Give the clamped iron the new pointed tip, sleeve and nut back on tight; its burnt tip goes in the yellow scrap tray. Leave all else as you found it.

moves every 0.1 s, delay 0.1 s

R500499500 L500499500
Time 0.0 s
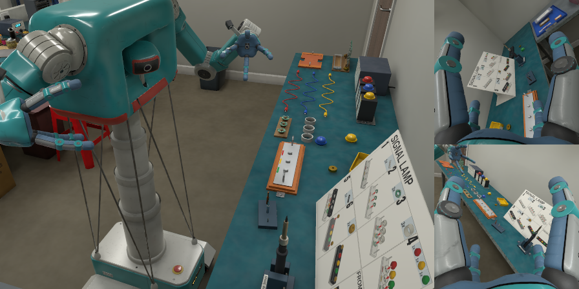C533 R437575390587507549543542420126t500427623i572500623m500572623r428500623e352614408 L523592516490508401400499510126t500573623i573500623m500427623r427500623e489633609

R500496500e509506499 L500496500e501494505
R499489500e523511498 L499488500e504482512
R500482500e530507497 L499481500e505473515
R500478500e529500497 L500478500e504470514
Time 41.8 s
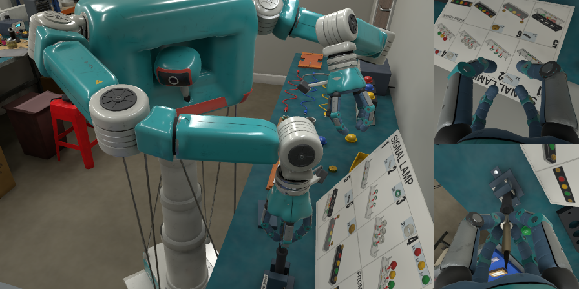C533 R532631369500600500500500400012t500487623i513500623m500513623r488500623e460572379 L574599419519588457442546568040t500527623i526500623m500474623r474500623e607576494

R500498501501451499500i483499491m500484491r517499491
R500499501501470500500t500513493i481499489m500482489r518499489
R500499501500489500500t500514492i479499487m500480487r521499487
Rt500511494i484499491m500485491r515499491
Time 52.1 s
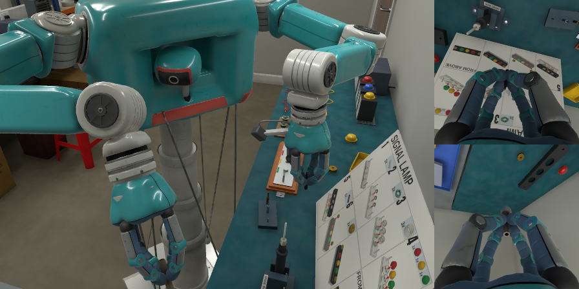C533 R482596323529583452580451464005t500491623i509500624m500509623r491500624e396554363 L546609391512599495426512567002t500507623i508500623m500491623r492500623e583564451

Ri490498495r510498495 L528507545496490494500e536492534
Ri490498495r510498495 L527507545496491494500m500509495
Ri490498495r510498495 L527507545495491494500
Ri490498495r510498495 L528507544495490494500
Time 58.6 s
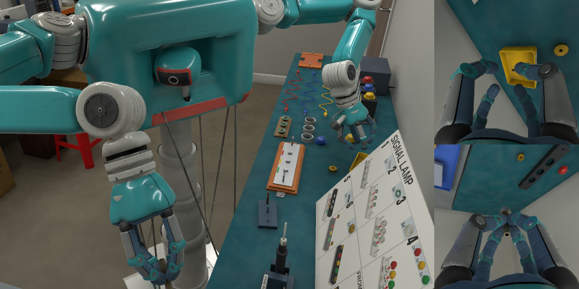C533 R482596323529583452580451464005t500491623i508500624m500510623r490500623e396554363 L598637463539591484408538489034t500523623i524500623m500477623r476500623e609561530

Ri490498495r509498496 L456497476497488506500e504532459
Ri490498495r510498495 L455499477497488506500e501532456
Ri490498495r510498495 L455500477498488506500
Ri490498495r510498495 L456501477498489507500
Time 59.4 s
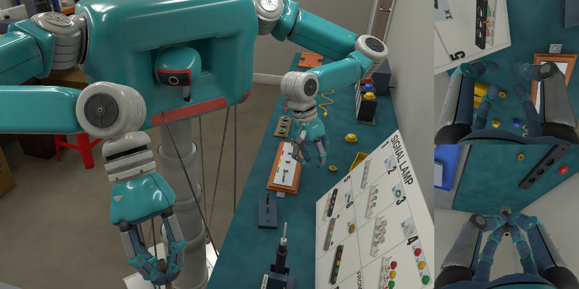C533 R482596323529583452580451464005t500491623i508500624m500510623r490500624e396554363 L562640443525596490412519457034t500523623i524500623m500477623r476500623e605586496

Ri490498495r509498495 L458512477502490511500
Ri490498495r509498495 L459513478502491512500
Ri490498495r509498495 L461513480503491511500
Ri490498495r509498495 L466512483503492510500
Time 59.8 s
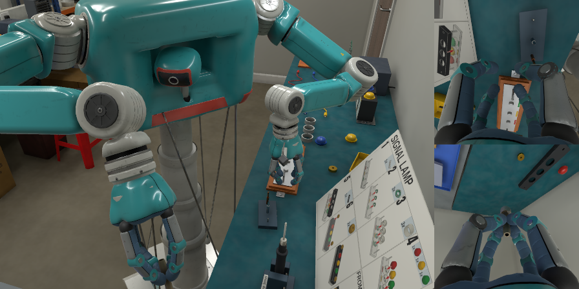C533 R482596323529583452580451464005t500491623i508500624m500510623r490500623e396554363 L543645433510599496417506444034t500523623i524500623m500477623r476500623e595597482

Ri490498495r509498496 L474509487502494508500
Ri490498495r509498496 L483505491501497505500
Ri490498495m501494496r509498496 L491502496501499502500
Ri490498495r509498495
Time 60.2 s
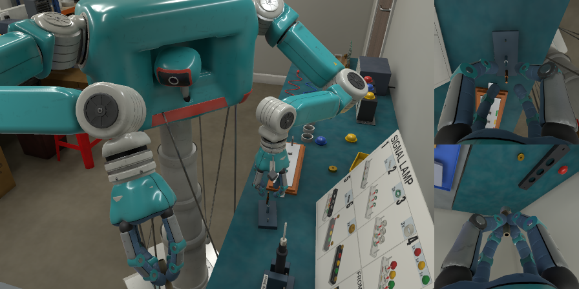C533 R482596323529583452580451464005t500491623i508500624m500510623r490500624e396554363 L533649427500600500421500438034t500523623i524500623m500477623r476500623e587602475

Ri490498495r509498495
Ri490498495r509498495
Ri490498495r509498495
Ri490498495r509498495
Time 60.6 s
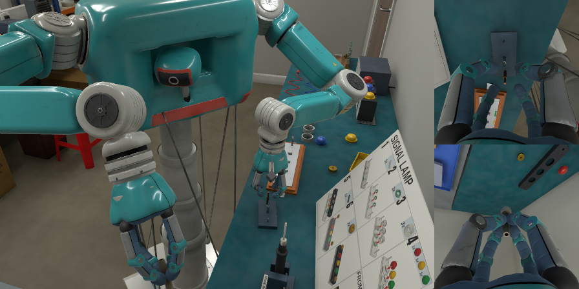C533 R482596323529583452580451464005t500491623i508500624m500510622r490500623e396554363 L533650427500600500421500438034t500523623i524500623m500477623r476500623e586602475

Ri490498495r509498496
Ri490498495r509498496 L501499502
Ri490498495r509498496
Ri490498495m500494497r510498495
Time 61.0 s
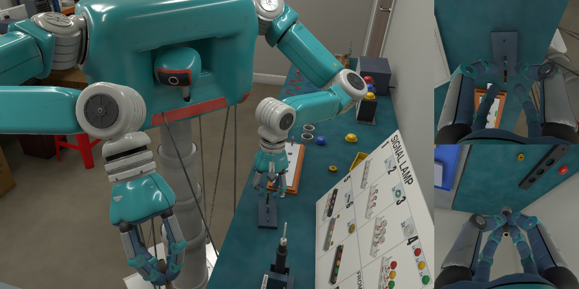C533 R482596323529583452580451464005t500491623i508500624m500510622r490500624e396554363 L533650427500600500421500438034t500523623i524500623m500477623r476500623e586602475

Ri490498495r510498495 L499498500
Ri490498495r510498495 Li499500500
Ri490498495r509498495 L500506501t500496500i495500500m500504500r505500500
Ri490498495r509498495 L502516502
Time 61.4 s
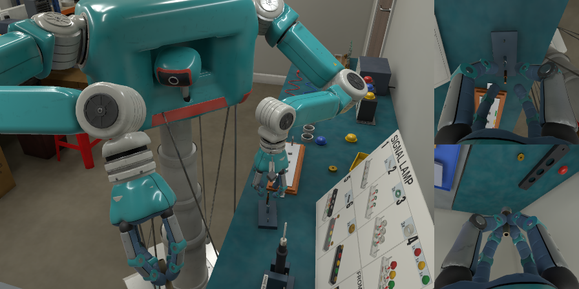C533 R482596323529583452580451464005t500491623i508500624m500510622r490500624e396554363 L533651427500600500421500438032t500523623i523500623m500477623r477500623e586603475

Ri490498495r509498495 L502522503t500496500i495500500
Ri490498495m500495498r509498496 L502522502t500496500i496500500m500504500r504500500
Ri490498495r509498496 L500520501t500497499i496500498m500504499r504500498
Ri490498494r509498495 L499517500t500495498i492500497m500508497r508500497
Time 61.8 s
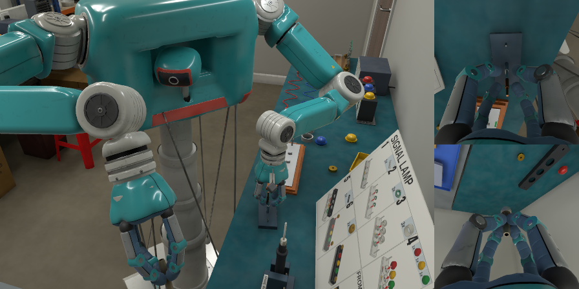C533 R482596323529583452580451464005t500491623i508500624m500510623r490500624e396554363 L534661428500600500421501438022t500517623i517500623m500482623r482500623e585606478

Ri490498495r510498495 L499511500t500499500i498500500m500501500r502500500
Ri490498495r510498495 L500504501t500497499i495500498m500504498r505500498
Ri490498495m500494497r510498495 Lt500503502i503500502m500497502r497500502
Ri490498495r509498495 Lt500499499i498500499m500502499r502500499
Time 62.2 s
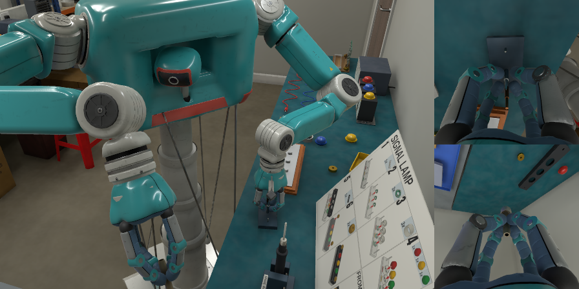C533 R482596323529583452580451464005t500491623i508500624m500510623r490500624e396554363 L534664428500600500421500438016t500515622i513500621m500486621r487500621e585607479

Ri490498495r509498495 Lt500502501i504500502m500498502r497500502
Ri490498494r509498495 Lt500496500i498500501m500502501r502500501
Ri490498494r509498495 Lt500497501
Ri490498494r509498495 L500499501500499500500t500496500i496500500m500504500r504500500
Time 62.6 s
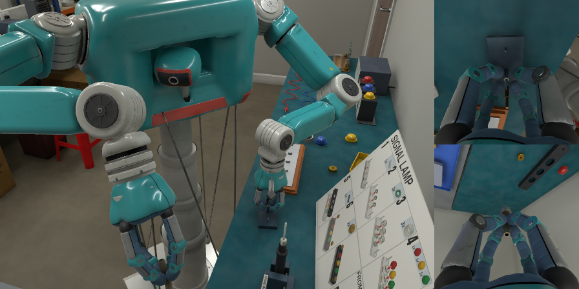C533 R482596323529583452580451464005t500491623i508500624m500510623r490500623e396554363 L534664428500600500421500438015t500514623i513500623m500486623r486500623e585607479

Ri490498495r510498495 Lt500496500i495500500m500505500r505500500
Ri490498495r510498495 Lt500496500i495500500
Ri490498495r509498495 Lt500496500i495500500m500505500r505500500
Ri490498495r509498495 Lt500496500i495500500m500505500r505500500
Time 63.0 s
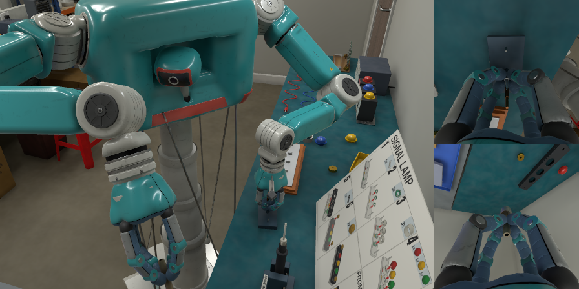C533 R482596323529583452580451464005t500491623i508500624m500510623r490500623e396554363 L534664428500600500422500437007t500510623i509500623m500490623r490500623e585607479

Ri490498495r509498495 L500499500500499500500i499500500m500505500r501500500
Ri490498495r509498496 Lt500498499i496500498m500503498r504500498
Ri490498495r509498496 Lt500495496i490500494m500508494r509500494
Ri490498495r509498496 L500497501m500509494r510500494
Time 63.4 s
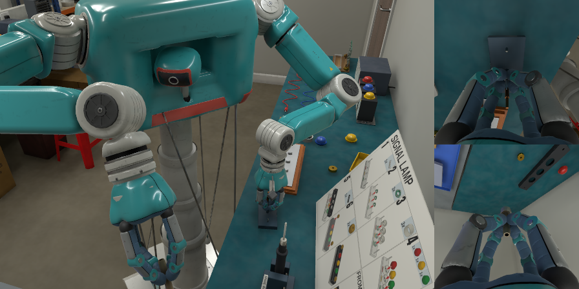C533 R482596323529583452580451464005t500491623i508500624m500510623r490500623e396554363 L534664428500600500423500437004t500509623i508500624m500492624r491500624e585607479

Ri490498495r510498495 L499489501m500508496r509500495
Ri490498495r510498495 L499478501r508500496
Ri490498495r510498495 L500466500m500507496
Ri490498495r510498495 L500458496e504487490
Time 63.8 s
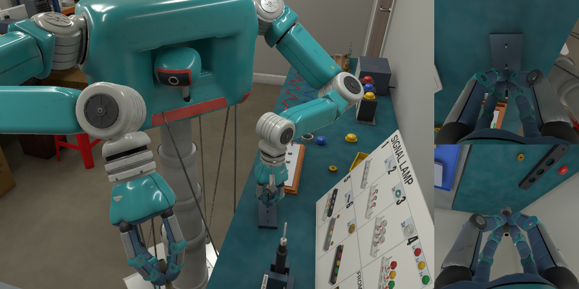C533 R482596323529583452580451464005t500491623i508500624m500510623r490500624e396554363 L534658428500600500422500437003t500508622i507500623m500492623r492500623e586606478

Ri490498495r509498495 L499455488e504477480
Ri490498495r509498495 L498454480e505465471
Ri490498495r509498495 L499454475e504457468
Ri490498495r509498495 L499455474e501459472
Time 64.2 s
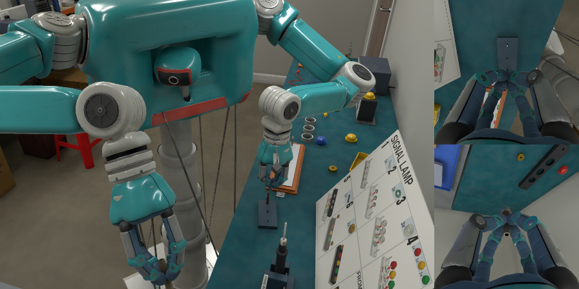C533 R482596323529583452580451464005t500491623i508500624m500510623r490500623e396554363 L534638421500600500423500437002t500508622i507500623m500492622r492500623e588595470

Ri490498495r509498495 L499455474e499459475
Ri490498495r509498495 L498456473e495461476
Ri490498495r509498496 L498459469500501500500e492460477
Ri490498495r509498496 L498464464e487462477
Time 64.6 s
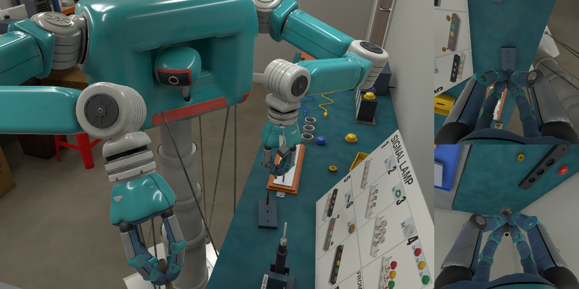C533 R482596323529583452580451464005t500491623i508500624m500510623r490500623e396554363 L534619409500600500422500437002t500508622i507500623m500492622r492500623e587577458

Ri490498495r509498496 L498472458e480473477
Ri490498495r510498495 L497481454
Ri490498495r510498495 L497489451
Ri490498495r510498495 L498496451
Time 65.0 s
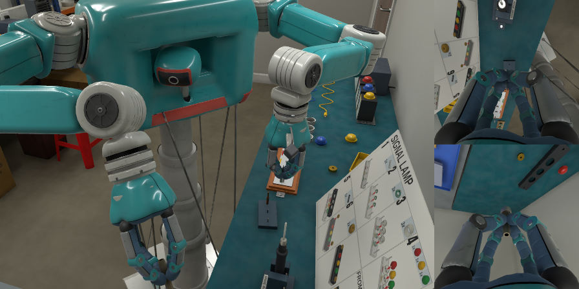C533 R482596323529583452580451464005t500491623i508500624m500510623r490500624e396554363 L533608387500600501422500437002t500508622i507500623m500492622r492500623e575563444

Ri490498495r510498495 L498500455
Ri490498495r510498495 L499504463499501500500
Ri490498495r510498495 L499509478
Ri490498494r510498495 L500512492499500499500
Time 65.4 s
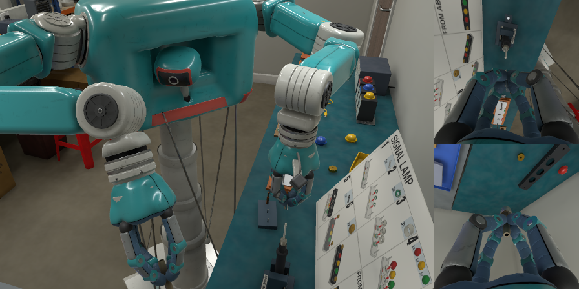C533 R482596322529583452580451464005t500491623i508500624m500510623r490500624e396554363 L532610371499600501421500438002t500508622i507500623m500492622r492500623e561561437

Ri490498494r509498495 L501508499
Ri490498495r510498495
Ri490498495r510498495
Ri490498495r510498495 L499498501
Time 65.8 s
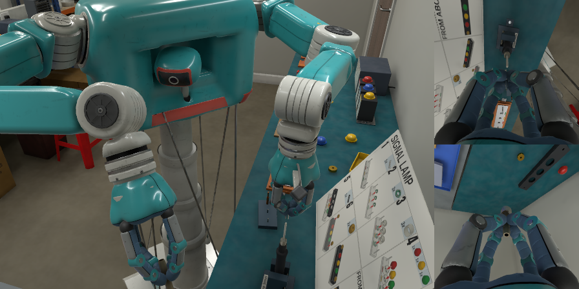C533 R482596323529583452580451464005t500491623i508500624m500510623r490500624e396554363 L533613370500600500422500438002t500508622i507500623m500492622r492500623e560562437

Ri490498495r509498495
Ri490498495r510498495 Lt500496498i491501495m500506497r509501495
Ri490498495r510498495 L499498501
Ri490498495r509498495
Ri490498495r509498495
Ri490498495r509498495 Li491501495r509501495
Ri490498495r509498495 Li491501495r509501495
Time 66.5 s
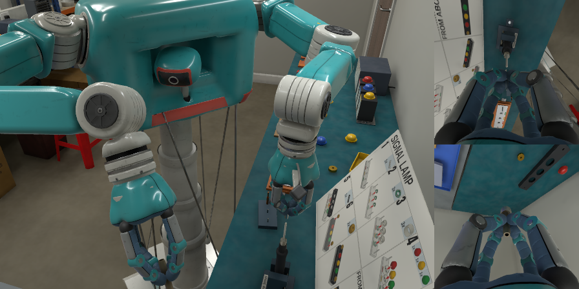C533 R482596323529583452580451464005t500491623i508500624m500510623r491500623e396554363 L533613370500600500422500438003t500508622i507500623m500492623r492500623e560562437

Ri490498495r509498495 Li491501495r509501495
Ri490498495r509498495 L499499501i491501495r509501495
Ri490498494r509498495 L500503501i491501495r509501495
Ri490498494r509498495 L500507501i491501495r509501495
Ri490498495r509498496 L500507501i491501495r509501495
Ri490498495r509498495 L500504501i491501495r509501495
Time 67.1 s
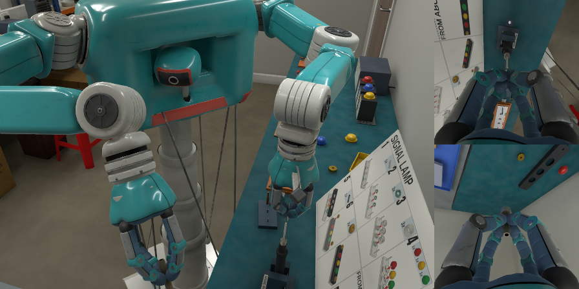C533 R482596323529583452580451464005t500491623i508500624m500510623r490500623e396554363 L533615370500600500422500438003t500508622i507500623m500492623r492500623e560563437

Ri490498495r510498495 L500503501i491501495r509501495
Ri490498495r510498495 L499503501i491501495r509501495
Ri490498495r509498495 L499502501i491502495r509502495
Ri490498495r509498495 Li491502495r509502495
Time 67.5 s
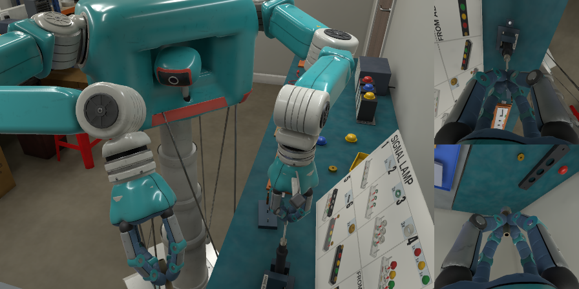C533 R482596323529583452580451464005t500491623i508500624m500510623r490500623e396554363 L533617370500600500422500438003t500508622i507500623m500492623r492500623e560564437

Ri490498495r509498495 Li491502495r509502495
Ri490498495r509498496 Li491502495r509502495
Ri490498495r509498496 Li491502495r509502495
Ri490498495r509498496 L500501501i491502495r509502495
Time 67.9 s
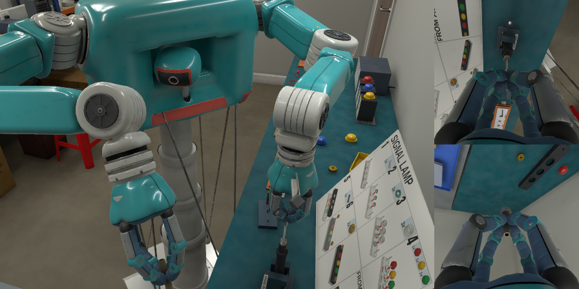C533 R482596323529583452580451464005t500491623i508500624m500510623r490500623e396554363 L533617370500600500422500438003t500508622i507500623m500492623r492500623e560564437

Ri490497495r510498495 L500504501i491502495r509502495
Ri490497495r510497495 L499506501i491502495r509502495
Ri490497495r510497495 L499506501i491502495r509502495
Ri490497495r510497495 L500505501i491502494r509502495
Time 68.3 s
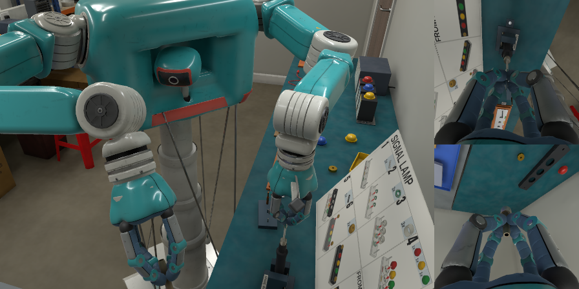C533 R482596323529583452580451464005t500491623i508500624m500510623r490500624e396554363 L533619370500600500422500438003t500508622i507500623m500492623r492500623e560565437

Ri490497495r509497495 L500505501i491502494r509502495
Ri490497495r509497495 L499503501i491502495r509502495
Ri490497495r509497495 Li491502495r509502495
Ri490497495r509497495 L500499501i491502495r509502495
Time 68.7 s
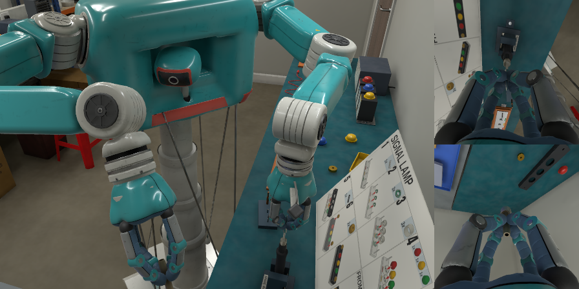C533 R482596323529583452580451464005t500491623i508500624m500510623r490500623e396554363 L533622370500600500422500438003t500508622i507500623m500492623r492500623e560566437

Ri490497495r509497495 Li491502495r509502495
Ri490497494r509497495 Li491502495r509502495
Ri490497495r509497496 Li491502495r509502495
Ri490497495r509497496 Lt500497499i494501497m500504498r505501497
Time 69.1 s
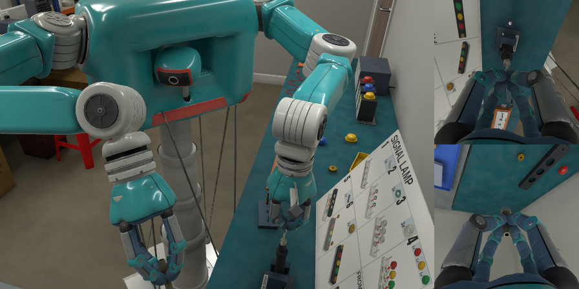C533 R482596323529583452580451464005t500491623i508500624m500510623r490500623e396554363 L533622370500600500422500438003t500508622i507500623m500492623r492500623e560566437

Ri490497495r509497495 Lt500499500i499500500m500501500r501500500
Ri490497495r510497495 L499499501500499500500t500501500i501500500m500499500r499500500
Ri490497495r510497495 Lt500503500i503500500m500497500r498500500
Ri490497495r509497495 Lt500504499i504500499m500496499r496500499
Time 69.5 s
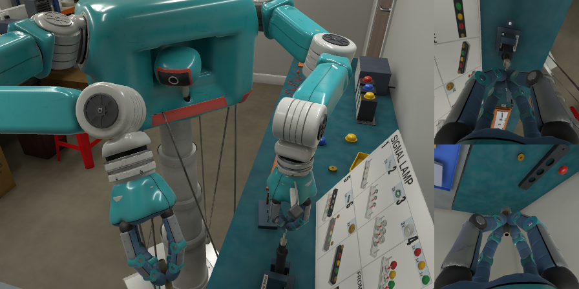C533 R482596323529583452580451464005t500491623i508500624m500510623r490500623e396554363 L533622370500600500422500437004t500509623i509500623m500491623r491500623e560566437

Ri490497495r509497495 Lt500507500i507500500m500493500r492500500
Ri490497494r509497495 L500494501t500514500i515500500m500485500r485500500
Ri490497494r509497495 L500483501t500518501i520500501m500480501r480500501
R503498504501500501500i490497495r509497496 L501472502
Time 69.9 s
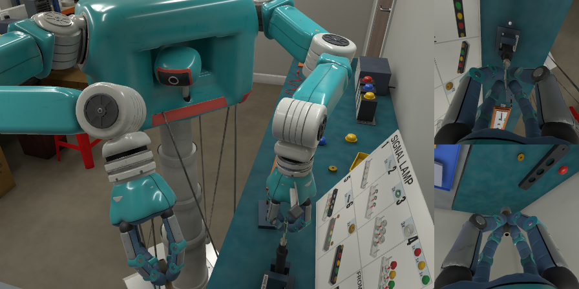C533 R482596323529583452580451464005t500491623i508500624m500510623r490500623e396554363 L533621370500600500422500437025t500520623i518500623m500481622r481500623e560565437

R512499512503500502500i490497495r509497495 L503463505499501500500t500508500
R522500521506500504500i490497495r509497495 L510463513497501499500
R530500528508500505500i490497495r510497495 L521475526493500497500
R534501532510500506500i490497495r509497496 L529487537491500496500e554503532
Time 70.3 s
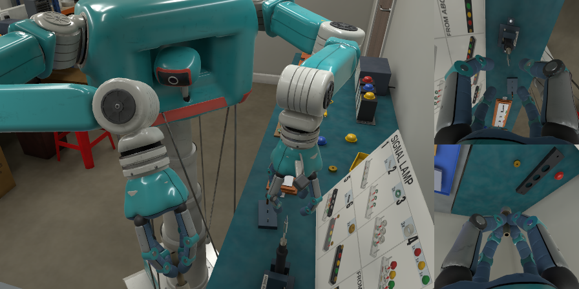C533 R487597327526586457581456461005t500491623i508500624m500510623r490500623e403554362 L535608373501600498421499438049t500531623i531500623m500469623r469500623e566559439

R537502534511500507500i490497495r509497496 L532491542490500496500e552505536
R538502535511500507500i490497495r509497495 L532491542490500496500e548501540
R538502536511500507500i490497495r510497495 L533491543490500495500e543500543
R538501537511500507500i490497495r510497495 L533491543490500495500
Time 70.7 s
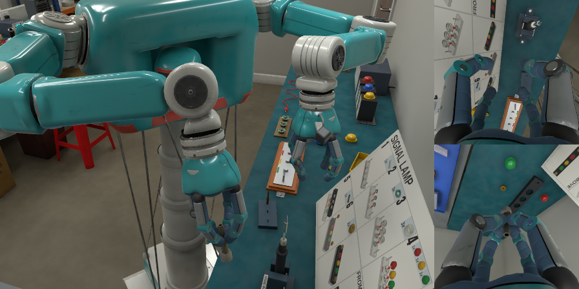C533 R503599342517594471585471456005t500491623i508500624m500510623r490500624e422554362 L548603389507598483422495438050t500531623i532500624m500468623r468500623e588560455

R539501537511500506500i490497495r509497495 L533491543490500496500
R538503536511500506500i490497495r509497495 L532491543490501496500
R536506533511500506500i490497495r509497496 L531491540490501495500
R532509530510500506500i490497495r509497496 L528492537491500496500
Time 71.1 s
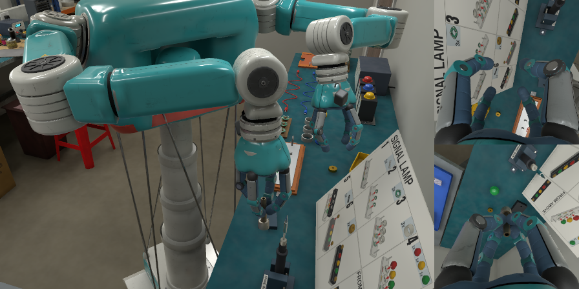C533 R520600358507599488587488452005t500491623i508500624m500510623r490500623e445554368 L563600407514593467421491439050t500531623i532500624m500468623r468500623e604559477

R524509523507500504500i490497495r509497496 L521494529494500497500
R515507516504500502500i490497495r510497495 L514495519496500498500
R506503507502500501500i490497495r510497495 L506497509
Ri490497495r510497495
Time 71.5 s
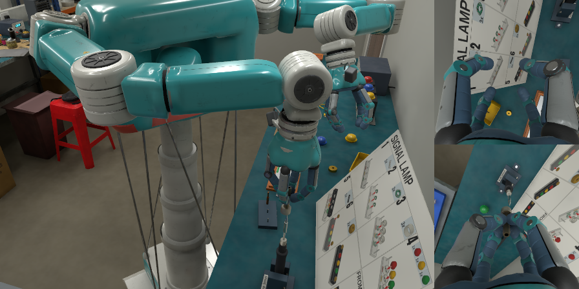C533 R531604369500600499587499451005t500491623i508500624m500510623r490500624e459556376 L573597420519589457420488441050t500531623i532500624m500468623r468500623e610556497

Ri490497495r509497495
Ri490497494r509497495
Ri490497494r509497495
Ri490497495r509497495
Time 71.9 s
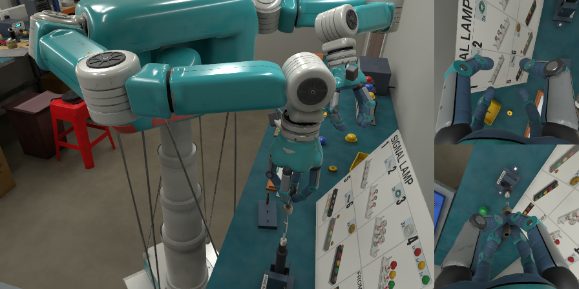C533 R532605369500600500587500451005t500491623i508500624m500510623r490500624e460556377 L574597420519588457420488441050t500531623i532500624m500468623r468500623e610556498

R500500501i490497495r510497495
R501506501i490497495r510497495
R501511502i490497495r509497495
R500514502i490497495r509497495
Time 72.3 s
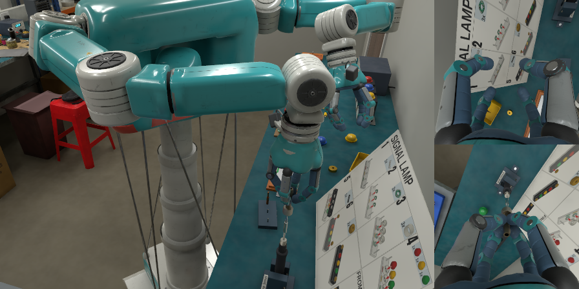C533 R532606369500600500587500451005t500491623i508500624m500510623r490500623e460556377 L574597420519588457420488441050t500531623i532500624m500468623r468500623e610556498

R500514501i490497495r509497495
R500512500i490497495r509497496
R500509500i490497495r509497496
R499507501i490497495r509497496
